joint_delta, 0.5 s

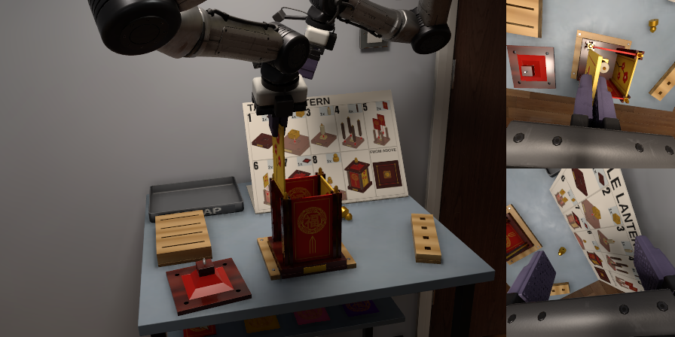R joints 11 44 -33 138 -151 102 32, 364 -240 369, 34 -3 -94, 32 -94 14, 94. L joints 69 34 -116 132 31 -64 -120, 310 68 306, 22 -29 -93, -80 -60 -1, 3. Torso joints 621. Base. Camera -89 939 593, 43 -82 -36, -89 -44 -6

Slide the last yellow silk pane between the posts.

L438484477411437555496497 B500500500
